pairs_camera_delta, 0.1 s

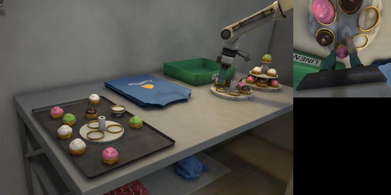R 363 -88 1254, -18 90 39, -30 33 -90, 41. Base. Camera 410, 5 -93 -36

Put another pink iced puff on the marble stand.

position x=+0 y=+3 z=+1 rotation rx=+0.0 ry=+0.1 rz=+0.0 grip=-2 | base forward=+0 left=+0 turn_left=+0.0
